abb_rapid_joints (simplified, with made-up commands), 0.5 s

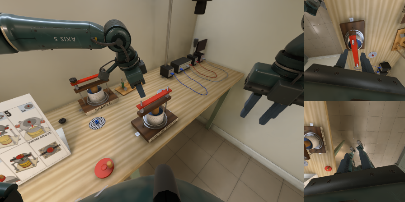R joints 122 62 -96 125 -65 99 -85, 332 -234 318, 0 0 -100, -50 -87 0, 31. L joints 114 34 -106 104 -77 69 2, 479 83 267, 20 -19 -96, 90 43 10, 38. Torso joints 492. Base. Head 5 42. Camera 113 7 547, 74 6 -67, 9 -100 0
T_ROB_R: MoveAbsJ [121.6,61.8,-96.2,125.5,-65.1,99.0,-85.5], v10, fine, tool0;
T_ROB_R: g_MoveTo 30.6;
T_ROB_L: MoveAbsJ [114.2,34.3,-105.7,103.6,-77.5,69.1,1.8], v10, fine, tool0;
T_ROB_L: g_MoveTo 38.0;
Set_torso [492.0];
Set_base [0.0,0.0,0.0];
Set_head [4.9,42.1];

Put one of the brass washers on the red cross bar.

T_ROB_L: MoveAbsJ [117.0,40.4,-104.3,109.3,-74.2,75.8,-19.7], v150, fine, tool0;
Set_base [-0.1,0.1,0.0];
Set_head [4.8,42.1];
